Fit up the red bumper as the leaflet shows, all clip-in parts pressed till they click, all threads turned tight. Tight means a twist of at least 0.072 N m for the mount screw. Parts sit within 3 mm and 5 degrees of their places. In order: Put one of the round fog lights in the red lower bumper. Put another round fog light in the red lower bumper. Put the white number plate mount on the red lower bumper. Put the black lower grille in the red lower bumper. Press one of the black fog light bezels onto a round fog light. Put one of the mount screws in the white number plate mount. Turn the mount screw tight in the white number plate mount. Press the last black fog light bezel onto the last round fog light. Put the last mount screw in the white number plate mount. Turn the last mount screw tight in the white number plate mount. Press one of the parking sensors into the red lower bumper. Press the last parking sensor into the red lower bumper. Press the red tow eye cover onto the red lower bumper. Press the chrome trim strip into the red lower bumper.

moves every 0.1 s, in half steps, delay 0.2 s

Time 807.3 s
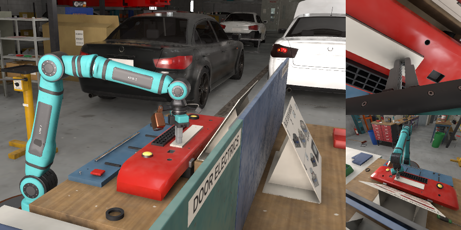C516 R509633606501600500528499404008

hold
hold
R498502500500502500510
hold
hold
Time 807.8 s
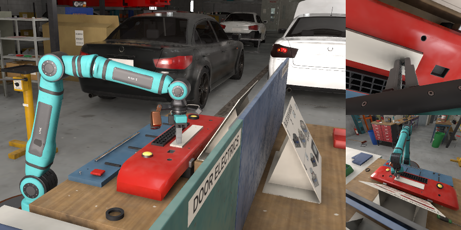C516 R509633606500600500516500401008

R498500500500500500500
R498500500500492500500
R498500500500456500500
R498500500500414500500
R498500500500378500500
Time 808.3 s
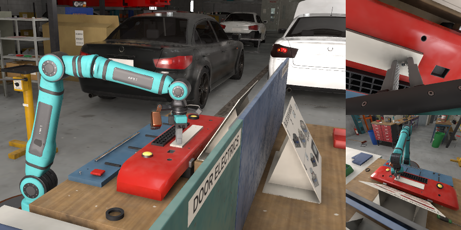C516 R509633606500600500517500402018

R498500500500360500500
R498500500500354500500
R498500500500352500500
R498500500500352500500
R498500502500350498500
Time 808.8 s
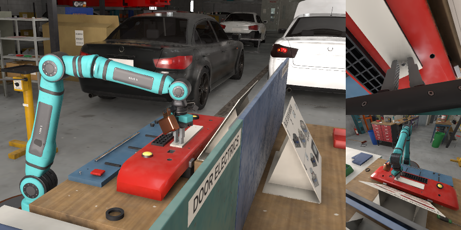C516 R509633606500600500582500443018

R498500502500350498500
R498500502500350500500
R498500502500352500500
R498500500500352500500
R498500500500352500500
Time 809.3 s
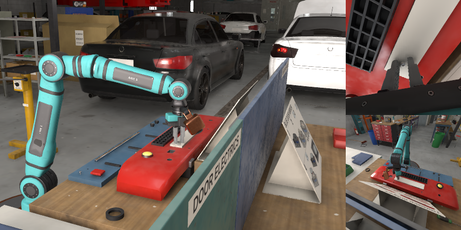C516 R509633606500600500593500538018

R496500500500352500500
R496500500500352500500
R496500500500352500500
R496500500500350500500
R496500500500350500500
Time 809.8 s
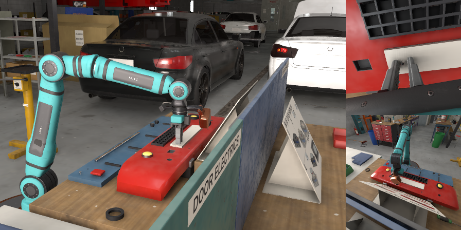C516 R509633606500600500521500598018

R496500498500350500500
R496500498500352502500
R496500498500352502500
R496500498500352502500
R498500498500352500500
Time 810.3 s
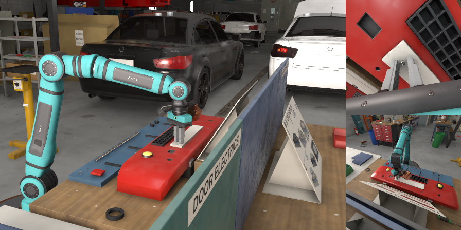C516 R509633606500600500430500571018

R498500498500350500500
R498500500500350500500
R498500500498350500500
R498500498500352500500
R498500500500360500500
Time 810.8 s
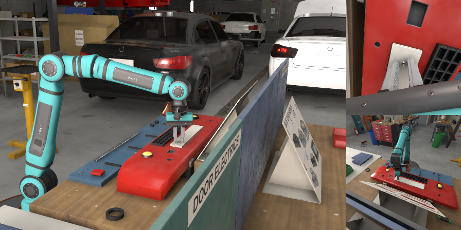C516 R509633606500600500402500481018

R500498498500396500500
R500494498500438500500
hold
R498494500
hold
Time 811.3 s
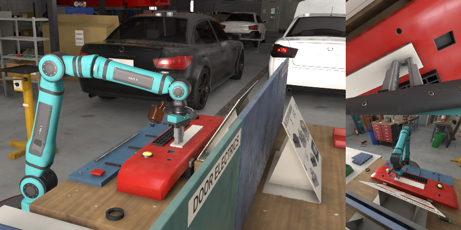C516 R509633606500600500440500420018

R496494500500500498482
hold
R498496500
R498496500500500500500
R498496500500508500500
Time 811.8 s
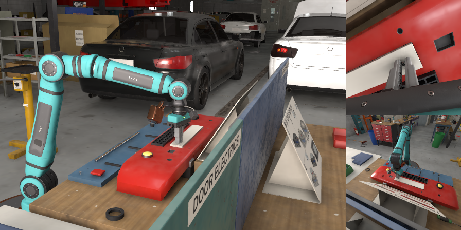C516 R509633606500600500442500419008

R498496500500546500500
R498496502500592500500
R498496502500630500500
R498496502500648500500
R498496502500654498500
R498496502500658498500
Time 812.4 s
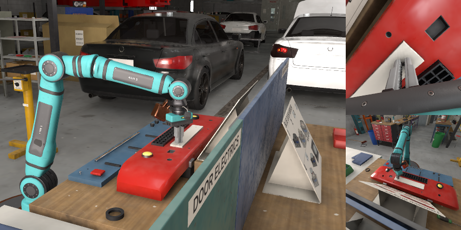C516 R509633606500600500412500453008

R498496502502658498500
R498496502502658498500
R500496502502658498500
R500496502500658498500
R500496502500658498500
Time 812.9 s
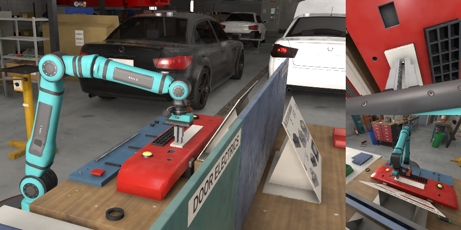C516 R509633606499600500414500552008

R500496502500658498500
R500496500500658498500
R500496500500658498500
R500496500498658498500
R500496500498658498500
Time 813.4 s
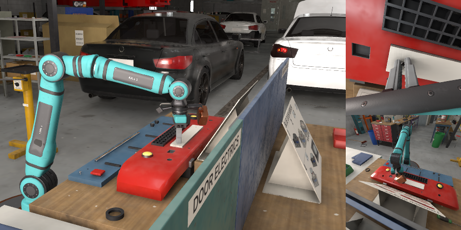C516 R509633606499600500502500600008

R500496500498658498500
R500496500498658498500
R500496500500658498500
R500496500500658498500
R500496500500658500500
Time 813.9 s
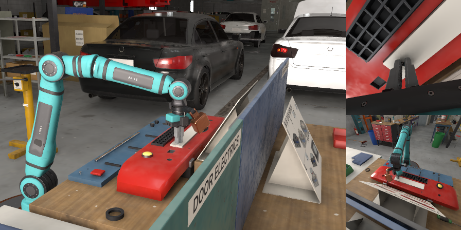C516 R509633606500600500587500549008

R498496500500658500500
R498496500500658500500
R498496500500658500500
R498496500500658500500
R498496500500652500500
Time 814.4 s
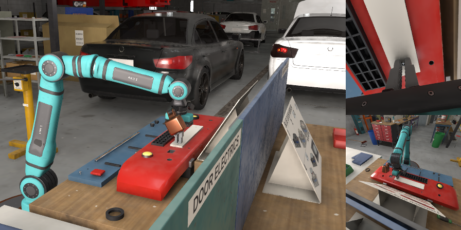C516 R509633606500600500586500449008

R498496500500612500500
R498496500500566500500
hold
hold
hold
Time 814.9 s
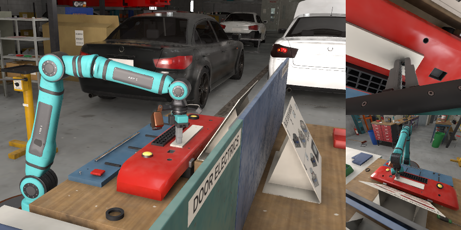C516 R509633606500600500524500403008

hold
R498496500500500500510
hold
hold
hold
R498496500500494500500
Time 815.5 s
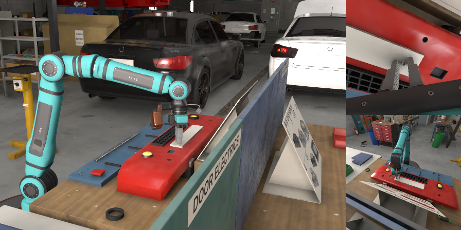C516 R509633606500600499522500403018

R498496500500454500500
R498496500500410500500
R498498500500370500500
R498498500500352500500
R498498500500346500500
R498498500500344500500
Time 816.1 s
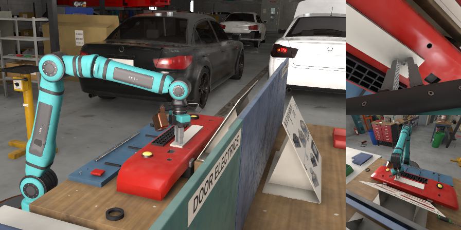C516 R509633606500600500554500416018

R498498500500344500500
R498496500500342500500
R496496500500342500500
R496496500500342500500
R496498500500344500500
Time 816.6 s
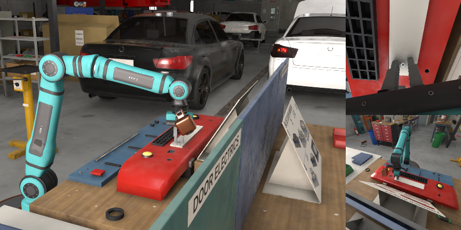C516 R509633606500600500600501503018

R498498498502344500500
R498498498502344500500
R498496498502344500500
R498496500500342498500
R498496500500342498500
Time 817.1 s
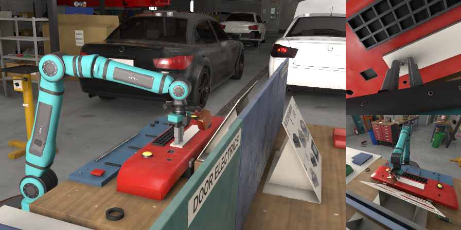C516 R509633606499600500548501588018

R498498500500342500500
R498498500500344500500
R498498500500344502500
R498498500500344500500
R498498500500342502500
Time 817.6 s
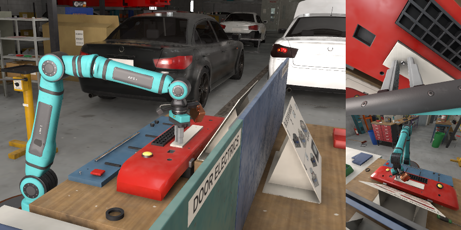C516 R509633606500600499448501586018

R498498498500342502500
R498498498500342502500
R498496500500344500500
R498496500500344500500
R498496500500352500500
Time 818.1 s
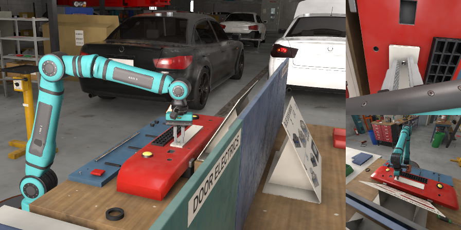C516 R509633606500600500400500499018

R498498500500390502500
R498500500500434502500
hold
hold
hold
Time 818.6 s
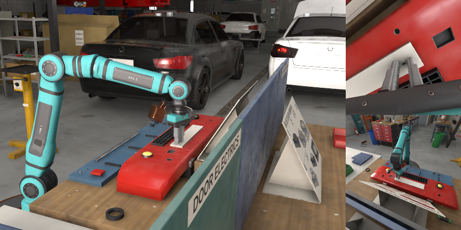C516 R509633606500600500436500423018

R496496500500500500482
hold
hold
hold
R498496500500508498500
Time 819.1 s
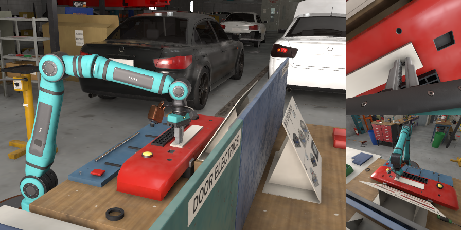C516 R509633606500600500439500420008

R498496500500546498500
R498496500500592498500
R498496500500628500500
R498496500500646500500
R498496502500652498500
R498496502500656498500
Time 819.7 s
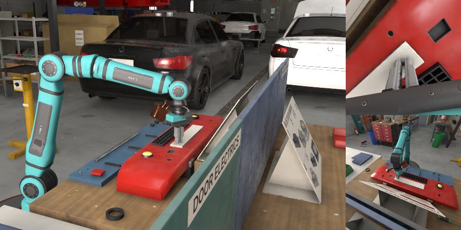C516 R509633606500600500415500447008

R498496502500656498500
R498496502502656498500
R498496500502656498500
R500496500500656498500
R500496500500656498500
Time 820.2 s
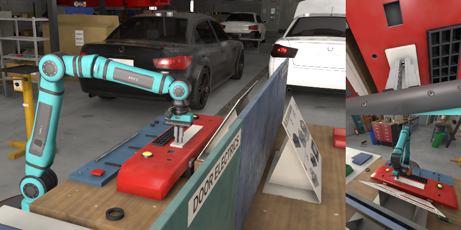C516 R509633606499600499410500544008

R500496500500656498500
R500496500500656498500
R500496500500656498500
R500496500498656498500
R500496500498656498500
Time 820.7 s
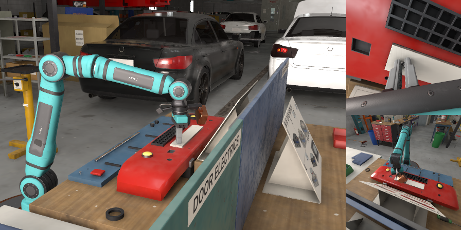C516 R509633606499600500492500600008

R500496500498656498500
R498496500498656498500
R498496500498656498500
R498496500500656500500
R498496500500656500500
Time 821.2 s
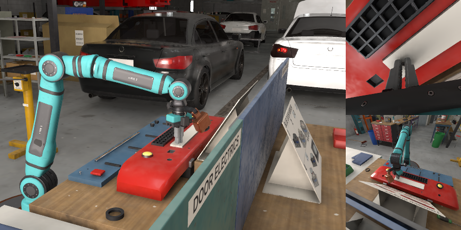C516 R509633606500600500581500558008

R498496500500656500500
R498496500500656500500
R498496500500656500500
R498496500500656500500
R498496500500648500500
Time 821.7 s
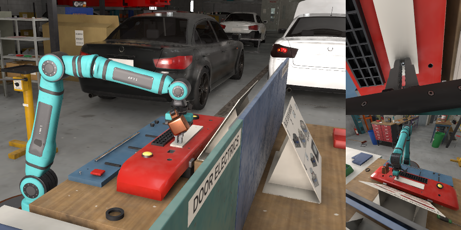C516 R509633606500600500592500460008

R498496500500610500500
R498496500500566500500
hold
hold
hold
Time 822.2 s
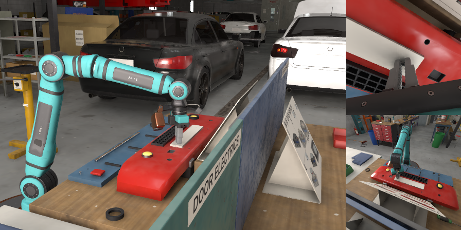C516 R509633606500600499529500404008

hold
R498496500502500498510
hold
R498496500
R498498500500500500500
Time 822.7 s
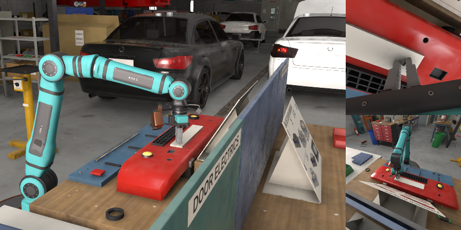C516 R509633606500600500525500403018

R498498500500492500500
R498498500500454500500
R498498500500408500500
R498496500500372500500
R498496500498352500500
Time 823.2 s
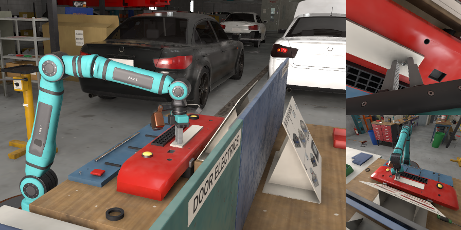C516 R509633606500600500535500406018

R498496500498346500500
R498498500498344500500
R498498500500344500500
R498498500500344500500
R498496500500344500500
